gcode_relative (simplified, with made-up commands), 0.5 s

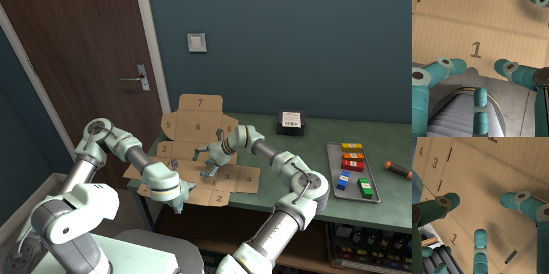R 568 -32 871, 5 71 -71, -5 -71 -71, 56, tips 0 -36 147, 31 18 147, -31 18 147. L 406 -1 865, 53 14 -84, 62 -74 27, 39, tips 0 28 146, 24 -14 146, -24 -14 147. Base. Camera -129 -316 1580, 74 27 -61, 28 -96 -9

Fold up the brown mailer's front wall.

T1 G91 G1 X5.6 Y-0.1 Z-29.7 A0.2 B0.1 C0.6 S55.8
T2 G91 G1 X22.9 Y-2.0 Z-26.8 A1.1 B-4.8 C0.8 S39.7
